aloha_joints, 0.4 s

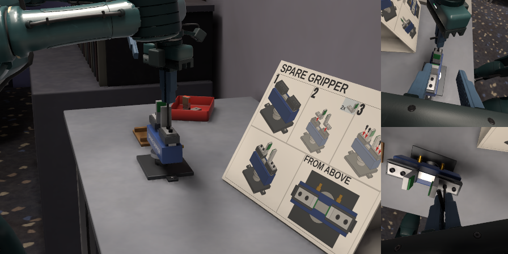R joints 96 8 -95 83 -84 87 -136, 454 35 187, 0 0 -100, 52 -86 0, 5. L joints 95 68 -95 105 -40 60 -68, 435 174 265, 0 -82 -58, -100 1 -1, 42. Torso joints 405. Base. Camera 144 -1206 541, 27 91 -31, 96 -28 0
[1.654, 1.186, -1.656, 1.835, -0.690, 1.048, -1.182, 0.39, 1.679, 0.131, -1.659, 1.454, -1.460, 1.511, -2.371, 0.04, 0.405, 0.000, 0.000, 0.000]

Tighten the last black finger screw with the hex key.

[1.655, 1.185, -1.656, 1.834, -0.690, 1.049, -1.182, 0.39, 1.687, 0.133, -1.673, 1.457, -1.451, 1.501, -1.827, 0.00, 0.404, 0.000, 0.000, 0.000]
